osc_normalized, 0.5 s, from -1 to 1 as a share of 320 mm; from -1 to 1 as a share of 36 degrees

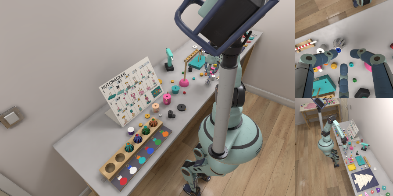R 220 -358 127, -1 1 -100, 78 62 0, 31, tips 0 -24 147, 20 12 147, -20 12 146. Base. Camera -166 748 970, 49 -53 -70, -77 -63 -6

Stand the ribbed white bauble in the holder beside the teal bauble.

[-0.004, -0.040, -0.038, -0.005, -0.004, -0.011, 0.55, 0.000, 0.000, 0.000, 0.000, 0.000, 0.000, 0.000, 0.000, 0.000, 0.000, 0.000, 0.000]
